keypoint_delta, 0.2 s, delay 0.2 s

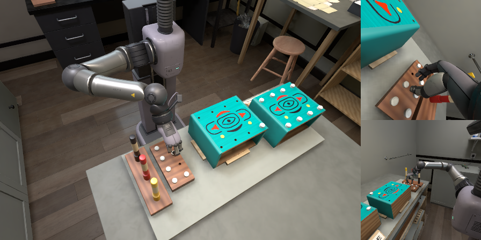R 2 606 335, -1 100 0, 50 1 -87, 23, tips 13 21 105, 20 57 106, 5 58 106, -8 34 55. Base. Camera 708, 4 80 60, 100 -4 0

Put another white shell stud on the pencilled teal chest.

R500510500500499500500499500t500500500i500500500m500500500r500500499 B500500500
